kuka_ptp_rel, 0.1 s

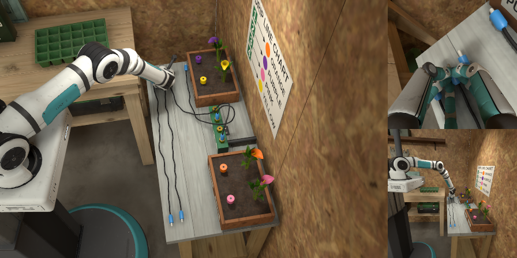R joints -52 83 63 88 30 54, 411 651 18, -10 67 -73, 12 -72 -68, 11, tips 0 -11 144, 9 -4 143, 13 7 145, -13 9 145, -9 -3 143. Torso joints 871. Base. Camera 573 -483 1342, -1 54 -84, 100 0 -2

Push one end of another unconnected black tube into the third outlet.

PTP_REL {A1 -0.05, A2 -1.59, A3 1.70, A4 -0.02, A5 -0.39, A6 -0.11}
GRIP(0.0)
